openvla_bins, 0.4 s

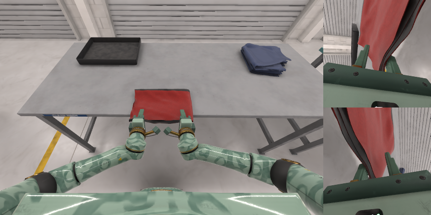R 105 41 660, -1 -56 83, 0 -83 -56, 38. L -101 39 659, 1 -57 82, 1 82 57, 38. Base. Head 0 54. Camera 1376, 0 -58 -81

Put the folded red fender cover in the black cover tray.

128 128 128 128 129 129 33 128 128 128 128 128 128 31 128 128 128 128 128
